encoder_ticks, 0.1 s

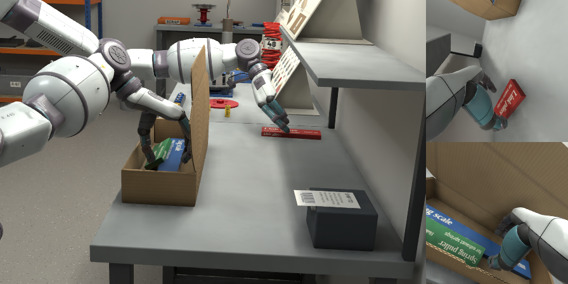R joints 77 38 -65 124 17 -90 70, 661 -50 798, 10 0 -99, 99 -2 10, 61, tips 21 17 153, 30 99 155, 6 99 154. L joints 77 31 -21 57 81 -68 -114, 967 361 779, 64 -4 -77, 6 100 0, 49, tips 21 -10 153, 21 -105 155, 9 -54 93. Torso joints 389. Base. Camera 814 -1326 1221, -4 96 -29, 100 5 4
2920,2479,1303,3456,2246,1022,2850,61,21,17,153,30,99,155,6,99,154,2929,2403,1810,2693,2965,1271,746,49,21,-10,153,21,-105,155,9,-54,93,389,0,0,2048

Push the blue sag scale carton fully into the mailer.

2917,2479,1302,3453,2242,1026,2850,62,21,17,153,30,98,155,6,99,154,2929,2403,1810,2693,2965,1271,746,49,21,-10,153,22,-105,155,8,-54,93,389,0,0,2048
